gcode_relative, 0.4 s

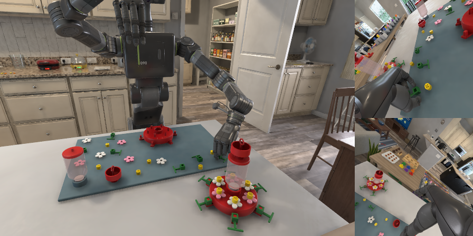R 583 -127 455, 0 0 -100, 100 0 0, 96, tips 15 -12 123, 21 106 124, 4 106 125, -13 107 122, -28 104 102. L 602 175 25, 0 0 -100, -53 85 0, 16, tips 15 -25 124, 15 -68 126, 6 -44 74, -10 -40 66, -21 -39 60. Base. Camera 1160 -195 462, -87 29 -39, 31 95 2

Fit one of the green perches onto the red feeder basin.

T2 G91 G1 X0.7 Y-1.4 Z1.4 A0.0 B0.0 C0.0 S8.1
T2 M100 (thumb) 0.1 -5.2 0.0
T2 M100 (index) -0.3 6.1 -0.1
